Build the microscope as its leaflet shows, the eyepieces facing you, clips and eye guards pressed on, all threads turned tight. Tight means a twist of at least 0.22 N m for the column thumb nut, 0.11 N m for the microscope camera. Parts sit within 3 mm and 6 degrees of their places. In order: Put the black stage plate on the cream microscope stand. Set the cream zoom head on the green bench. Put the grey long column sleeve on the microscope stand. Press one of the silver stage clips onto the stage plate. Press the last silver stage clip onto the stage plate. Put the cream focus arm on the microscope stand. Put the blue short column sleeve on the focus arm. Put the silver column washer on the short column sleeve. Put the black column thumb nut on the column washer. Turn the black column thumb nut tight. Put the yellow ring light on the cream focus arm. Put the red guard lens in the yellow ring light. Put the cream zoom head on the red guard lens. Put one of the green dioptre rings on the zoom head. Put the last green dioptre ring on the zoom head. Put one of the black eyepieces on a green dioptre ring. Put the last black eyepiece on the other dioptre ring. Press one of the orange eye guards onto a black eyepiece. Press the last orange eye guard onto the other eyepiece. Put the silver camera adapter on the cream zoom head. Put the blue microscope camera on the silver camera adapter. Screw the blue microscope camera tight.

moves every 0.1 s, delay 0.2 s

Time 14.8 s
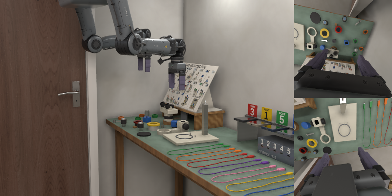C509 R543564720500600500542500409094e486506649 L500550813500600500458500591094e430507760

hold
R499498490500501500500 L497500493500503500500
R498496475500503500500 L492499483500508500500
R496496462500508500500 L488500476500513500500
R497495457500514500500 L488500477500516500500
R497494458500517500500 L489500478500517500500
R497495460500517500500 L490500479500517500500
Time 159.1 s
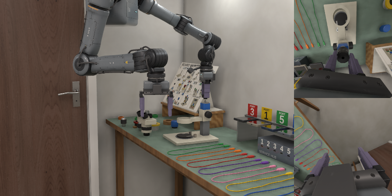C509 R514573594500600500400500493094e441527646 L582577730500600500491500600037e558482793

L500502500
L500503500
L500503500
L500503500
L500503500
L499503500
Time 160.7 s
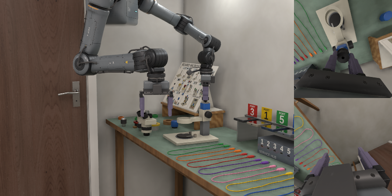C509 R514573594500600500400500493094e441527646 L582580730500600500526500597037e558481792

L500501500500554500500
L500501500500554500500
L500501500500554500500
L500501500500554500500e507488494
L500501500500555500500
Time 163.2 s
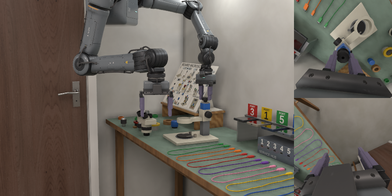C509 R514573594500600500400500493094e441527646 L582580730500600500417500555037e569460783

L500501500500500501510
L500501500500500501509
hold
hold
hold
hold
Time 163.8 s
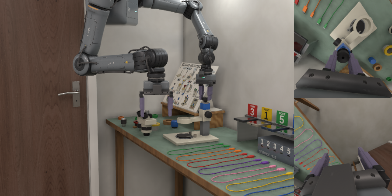C509 R514573594500600500400500493094e441527646 L582580730500600500418500557037e569460783

L500500499500488500500
L500500500500466500500
L500500501500452500500
L500500500500449500500
L500500499500448500500
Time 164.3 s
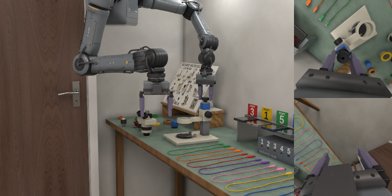C509 R514573594500600500400500493094e441527646 L582581730500600500406500535046e568462784

L500500500500448500500
L500500500500448500500
L500500500501448500500
L500501500501448500500e496509503
L500501500500448500500
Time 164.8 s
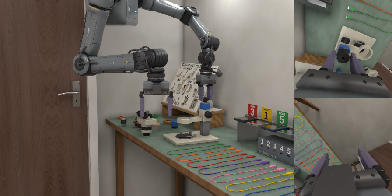C509 R514573594500600500400500493094e441527646 L582581730500600500419500441046e565469788

L500500500500448500500
L500500501500448500500
L500500500500447500500
L500500500500448500500
L500500499500448500500e496508501
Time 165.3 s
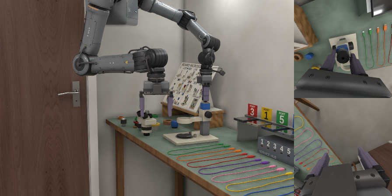C509 R514573594500600500400500493094e441527646 L582581730500600500506500400046e562476791

L500500500500448500500
L500500500500448500500
L500500500500448500500
L500500500500448500500
L500500500500448500500
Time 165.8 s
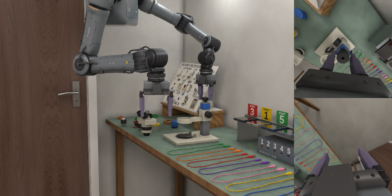C509 R514573594500600500400500493094e441527646 L582581730500600500587500451046e559481792

L500500500500448500500e496507499
L500500500500448501500
L501500500500447501500
L500501500500448500500e497506500
L499500500500448500500e500500500
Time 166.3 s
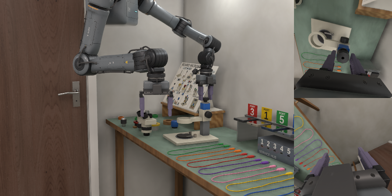C509 R514573594500600500400500493094e441527646 L582581730500600500588500547046e555486793

L500499500500448500500
L501500500500448500500
L499501500500448500500
L500500500500459500500e497505499
L500500500500481500500
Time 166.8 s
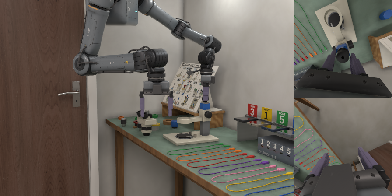C509 R514573594500600500400500493094e441527646 L582581730500600500508500600046e553489793

hold
hold
L500500500500500500460
L500500500500500500460
L500500500500500500460
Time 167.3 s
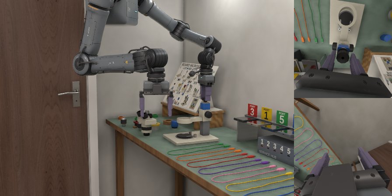C509 R514573594500600500400500493094e441527646 L582581730500600500471500596046e552490793

L500500500500500500460
L500500500500500500490
L500500500500500500490
L500500500500504500490
L500500500500523500500
L500500500500543500500
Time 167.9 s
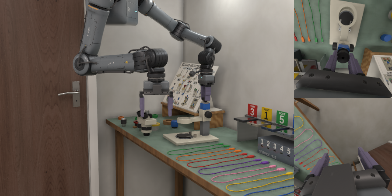C509 R514573594500600500400500493094e441527646 L582581730500600500471500596036e552491793

L500500500500551500500
L500500500500553500500
L500500501500553500500e508489499
L500500501500553500500
L500500501500553500500
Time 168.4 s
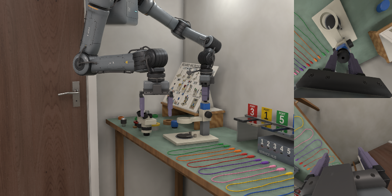C509 R514573594500600500400500493094e441527646 L582581730500600500544500590036e554487793

L500500501500553500500
L500500501500553500500
L500500501500553500500e507488498
L500500501500553500500
L500500501500553500500
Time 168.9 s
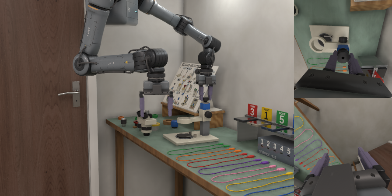C509 R514573594500600500400500493094e441527646 L582581729500600500600500510036e558482792

L501500501500553500500
L501500501500553500500
L501500501500553500500e507487496
L501500501500553500500
L501500501500553499500
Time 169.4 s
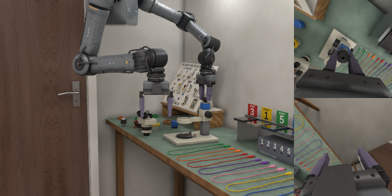C509 R514573594500600500400500493094e441527646 L582581730500600500561500421036e561477791

L501500500500553499500
L501500500500553500500e507487493
L501500500500553500500
L501500500500554500500
L501500500500553500500
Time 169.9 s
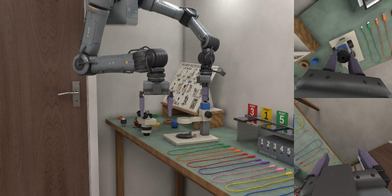C509 R514573594500600500400500493094e441527646 L582581730500600500465500406036e565470788

L501501500500553500500
L501501500500553500500e506486492
L500501499499553500500e504490495
L500501499500553500500e502495497
L500501499500553500500e500500500
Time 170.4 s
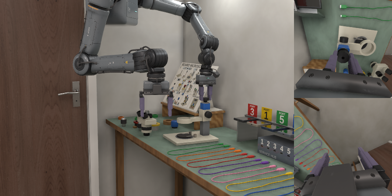C509 R514573594500600500400500493094e441527646 L582581730500600500402500481036e568463784

L500501499500553500500
L500501499500554500500
L500501500500550500500
L500501500500530500500
L500501500500510500500
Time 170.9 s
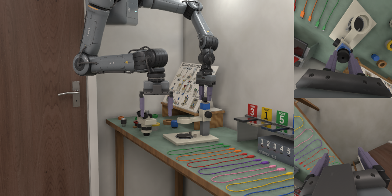C509 R514573594500600500400500493094e441527646 L582581730500600500432500573036e569460782

hold
hold
L499500500500500500510
hold
hold
hold
